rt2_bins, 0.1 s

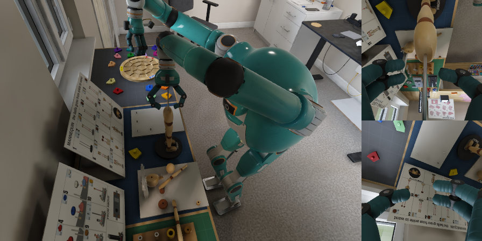R 484 -314 352, 15 11 -98, -29 96 6, 32, tips 0 -25 129, 12 24 131, -12 23 130. L 434 -26 275, 15 43 -89, -95 30 -2, 47, tips 0 33 130, 12 -31 131, -12 -32 131. Base. Camera 606 513 822, -27 -62 -73, -93 35 4

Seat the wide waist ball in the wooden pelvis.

0 128 128 128 128 128 128 191 128 128 128 128 128 128 128 128 128 135 145 136 127 129 105 158 128 128 128 128 128 128 128 128 128 128 128 128
